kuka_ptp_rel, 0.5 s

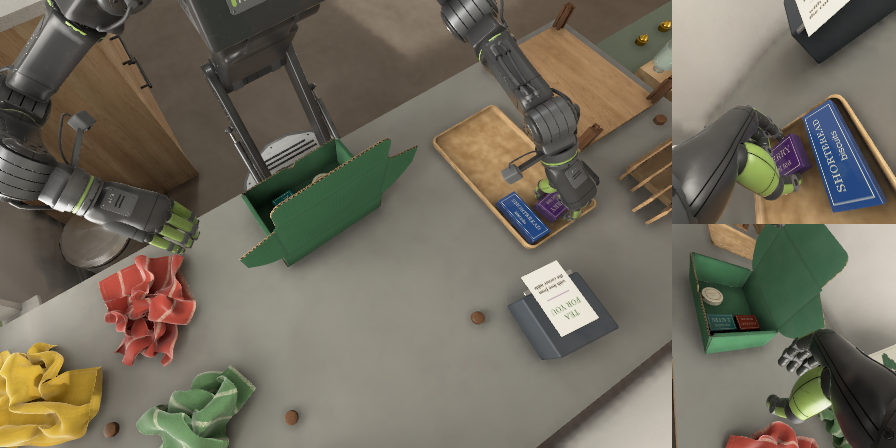R joints -21 58 34 122 91 -78 -32, 339 -354 173, 5 7 -100, 68 73 8, 41, tips 15 19 124, 21 75 125, 4 75 125, -13 76 122, -27 78 109. L joints 47 25 -37 62 18 -64 26, 650 308 25, -3 18 -98, -99 -14 1, 28, tips 15 -16 124, 15 -76 126, 6 -44 68, -10 -40 61, -21 -39 55. Torso joints 410. Base. Camera 713 -220 741, -36 16 -92, 53 84 -6

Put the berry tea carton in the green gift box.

R: PTP_REL {A1 -0.06, A2 -0.05, A3 0.10, A4 0.05, A5 0.00, A6 -0.04, A7 -0.01}
R: GRIP(41.3)
L: PTP_REL {A1 0.05, A2 2.93, A3 1.12, A4 9.50, A5 2.66, A6 -7.02, A7 -1.80}
L: GRIP(13.8)
L: SET_middle({middle_x 0.0, middle_y -0.1, middle_z -4.3})
L: SET_ring({ring_x 0.1, ring_y -0.8, ring_z -2.6})
L: SET_little({little_x -0.4, little_y -1.1, little_z -2.1})
